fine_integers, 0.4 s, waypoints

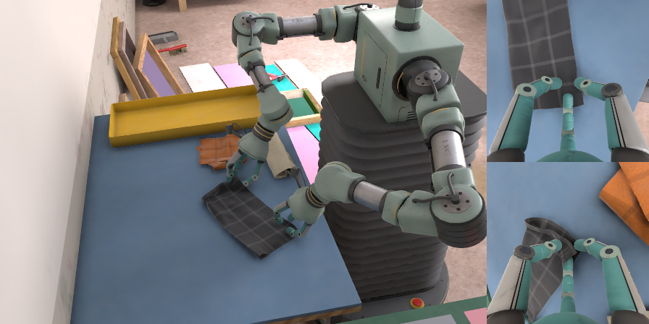R 513 54 28, 57 16 -80, -72 -37 -59, 24, tips 0 -20 147, 17 10 147, -17 10 146. L 404 261 29, 36 -38 -85, -71 -71 1, 24, tips 0 20 147, 17 -10 147, -17 -10 147. Base. Camera 619 1151 961, -10 -78 -62, -98 16 -5
51253,5362,2790,-21991,14010,-5697,2414,0,-1981,14675,1744,1038,14651,-1736,1016,14622,40427,26106,2875,26140,-10755,7335,2399,0,2042,14680,1695,-985,14654,-1734,-990,14681,0,0,0

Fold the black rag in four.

49728,3586,3338,-21987,14011,-5702,2365,0,-1975,14679,1709,1032,14638,-1699,1008,14608,38222,25333,3414,26145,-10753,7324,2443,0,2076,14681,1658,-961,14658,-1723,-990,14654,10,-2,-1
